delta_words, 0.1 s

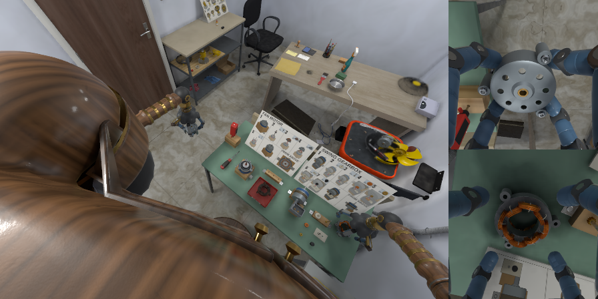R 728 1080 74, -1 100 0, -47 0 88, 116, tips 0 -68 179, 68 0 179, 0 68 179, -67 0 179. L -215 890 654, 0 100 0, -100 0 -7, 75, tips 0 48 177, 48 -2 178, -1 -46 178, -46 5 176. Base. Camera 1137, 0 88 48, 100 0 0

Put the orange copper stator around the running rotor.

R down 21 away 1 tipaway 0 open 1t500500500i500500500m500500500r500500500 L up 1 close 15t501488496i469501488m499529489r518488494 B500500500
